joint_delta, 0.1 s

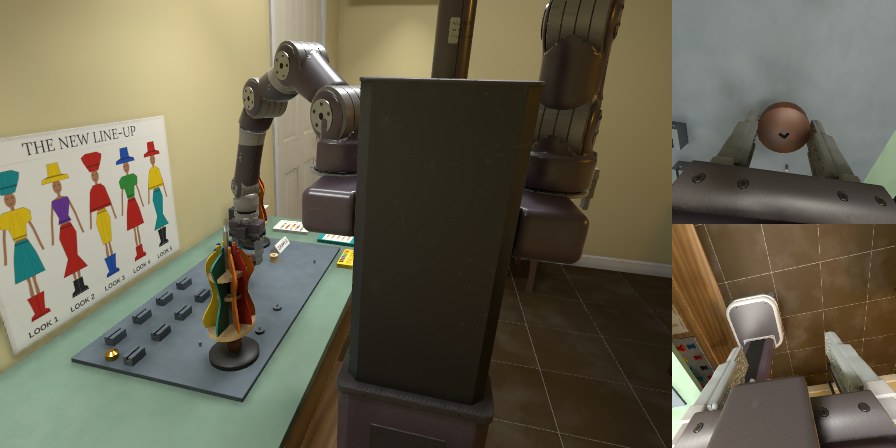R joints 20 -5 45 115 0 25 -20, 305 -279 350, 0 0 -100, 0 -100 0, 94. L joints 56 57 46 57 0 18 124, 284 527 92, 1 1 -100, 1 -100 -1, 56. Torso joints 883. Base. Camera -712 -6 621, 90 24 -35, 26 -96 2

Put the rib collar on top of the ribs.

R500500500500501500499500 L539380554606499466251490
